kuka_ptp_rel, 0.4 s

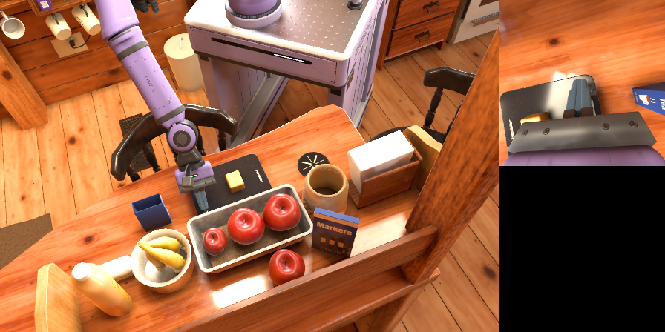R joints 26 67 45 104 -143 14 -95, 909 82 64, 49 42 -76, 66 -75 0, 0. Camera 1341 507 1062, -48 -30 -82, -42 91 -8

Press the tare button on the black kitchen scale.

PTP_REL {A1 -1.04, A2 2.87, A3 -0.32, A4 -2.39, A5 -0.96, A6 0.46, A7 -0.35}
